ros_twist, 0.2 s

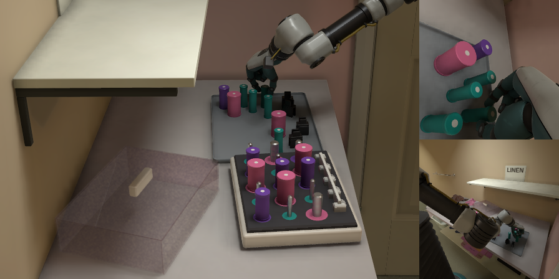R 239 -676 56, -25 -11 -96, 40 -92 0, 10, tips 15 29 124, 16 65 125, 6 44 74, -10 40 66, -22 39 59. Base. Camera 1256 706 826, -46 -75 -47, -85 53 -3

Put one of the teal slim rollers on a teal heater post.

twist: {linear: {x: 0.005, y: 0.000, z: 0.128}, angular: {x: -0.03, y: -0.05, z: 0.00}}
gripper: {position: 0.000}
thumb: {thumb_x: 0.005, thumb_y: 0.052, thumb_z: -0.017}
index: {index_x: 0.006, index_y: -0.045, index_z: -0.017}
middle: {middle_x: 0.000, middle_y: 0.000, middle_z: -0.009}
ring: {ring_x: 0.000, ring_y: 0.001, ring_z: -0.008}
little: {little_x: 0.004, little_y: 0.000, little_z: -0.014}
cmd_vel: {linear: {x: 0.000, y: 0.000}, angular: {z: 0.00}}
